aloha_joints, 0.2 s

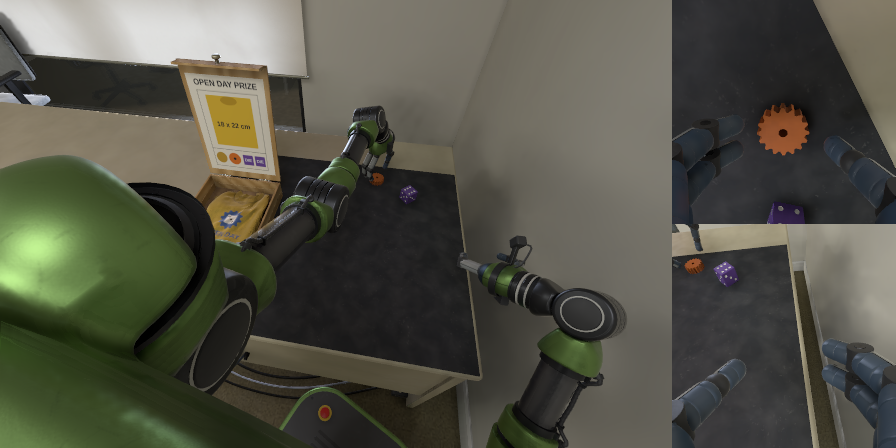R joints -8 8 126 52 -95 78, 563 -32 159, 69 33 -64, 43 -90 0, 62, tips 0 -40 145, 12 39 147, -12 39 147. L joints 14 55 41 19 -60 149, 805 371 47, 0 0 -100, 98 -22 0, 65, tips 0 42 145, 12 -40 146, -12 -40 146. Torso joints 460. Base. Head 35 52. Camera 96 45 717, 50 36 -79, 58 -81 0
[0.247, 0.963, 0.708, 0.337, -1.054, 2.601, 0.51, 0.000, 0.042, 0.145, 0.012, -0.040, 0.146, -0.012, -0.040, 0.146, -0.142, 0.135, 2.206, 0.914, -1.650, 1.353, 0.49, 0.000, -0.040, 0.145, 0.012, 0.039, 0.147, -0.012, 0.039, 0.147, 0.460, 0.000, 0.000, 0.000, 0.619, 0.900]

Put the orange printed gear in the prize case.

[0.247, 0.968, 0.665, 0.345, -1.017, 2.586, 0.52, 0.000, 0.042, 0.145, 0.012, -0.041, 0.147, -0.012, -0.040, 0.147, -0.142, 0.135, 2.206, 0.914, -1.650, 1.353, 0.49, 0.000, -0.040, 0.146, 0.012, 0.039, 0.147, -0.012, 0.039, 0.147, 0.460, 0.000, 0.000, 0.000, 0.616, 0.901]
